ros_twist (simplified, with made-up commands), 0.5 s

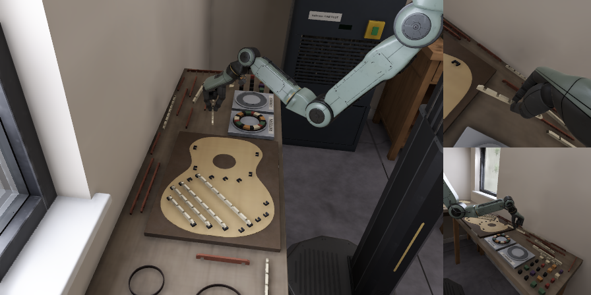R 664 -232 86, 1 -1 -100, 100 3 1, 0, tips 20 47 149, 22 67 151, 8 53 78, -13 50 70. Base. Camera 450 1018 865, 10 -78 -61, -98 -17 5

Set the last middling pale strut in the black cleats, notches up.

twist: {linear: {x: -0.101, y: 0.222, z: 0.006}, angular: {x: 0.00, y: -0.04, z: 0.38}}
gripper: {position: 0.000}
thumb: {thumb_x: 0.000, thumb_y: 0.000, thumb_z: 0.000}
index: {index_x: 0.000, index_y: 0.000, index_z: 0.000}
middle: {middle_x: 0.000, middle_y: 0.002, middle_z: -0.003}
ring: {ring_x: 0.000, ring_y: 0.002, ring_z: -0.002}
cmd_vel: {linear: {x: 0.000, y: 0.000}, angular: {z: 0.000}}
